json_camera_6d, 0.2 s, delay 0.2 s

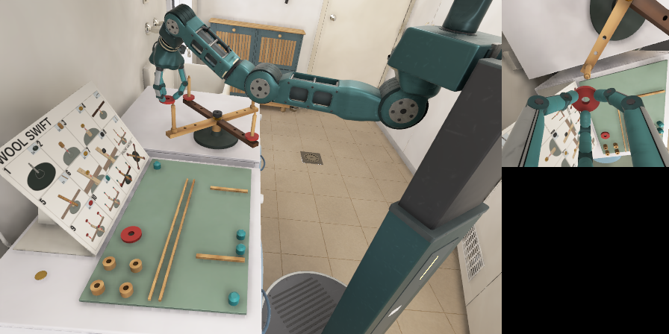R -265 -231 923, -16 79 60, 67 53 -52, 32, tips 0 -22 152, 21 12 153, -23 13 153. Base. Camera 621, 12 -80 -58
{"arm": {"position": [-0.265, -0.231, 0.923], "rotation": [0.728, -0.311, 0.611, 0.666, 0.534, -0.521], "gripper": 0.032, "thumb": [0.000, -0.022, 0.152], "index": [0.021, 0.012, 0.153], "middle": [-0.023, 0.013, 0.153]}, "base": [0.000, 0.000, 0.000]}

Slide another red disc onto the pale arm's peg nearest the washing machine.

{"arm": {"position": [-0.262, -0.237, 0.930], "rotation": [0.729, -0.321, 0.604, 0.669, 0.521, -0.531], "gripper": 0.018, "thumb": [0.000, -0.014, 0.149], "index": [0.009, 0.005, 0.148], "middle": [-0.011, 0.006, 0.148]}, "base": [0.000, 0.000, 0.001]}
